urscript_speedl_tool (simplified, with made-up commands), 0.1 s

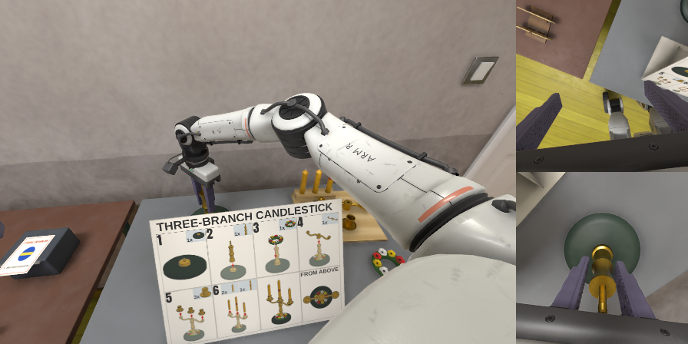R -166 496 488, 0 100 0, -75 0 66, 40. L -380 212 124, 0 100 0, 79 0 61, 128. Base. Head -38 37. Camera 595, 0 60 80, 100 0 0

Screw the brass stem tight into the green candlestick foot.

right: speedl(in_tool([0.005, 0.003, 0.001, 0.00, 0.00, -2.07]), a=5)
right: rq_move(175)
left: speedl(in_tool([0.000, 0.000, 0.000, 0.00, 0.00, 0.00]), a=5)
left: rq_move(0)
set_base([0.000, 0.000, 0.00])
set_head([0.00, 0.00])
